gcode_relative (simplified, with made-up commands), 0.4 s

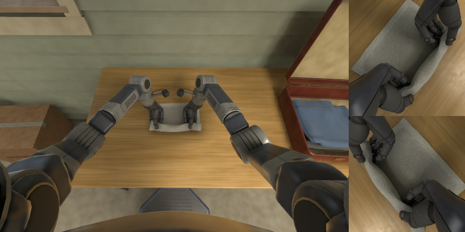R 461 -64 839, -75 -1 -66, 61 39 -69, 10, tips 15 36 125, 21 58 125, 4 63 125, -12 55 122, -28 57 109. L 453 89 842, -74 -2 -67, -63 36 69, 8, tips 15 -37 124, 21 -59 125, 4 -60 125, -12 -55 122, -28 -56 109. Base. Head 1 60. Camera 102 1 1560, 50 1 -87, 2 -100 0

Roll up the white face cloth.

T1 G91 G1 X-5.3 Y-0.3 Z-3.6 A0.1 B-4.3 C0.0 S8.9
T2 G91 G1 X-4.9 Y0.9 Z-4.7 A0.1 B-4.3 C0.0 S7.6
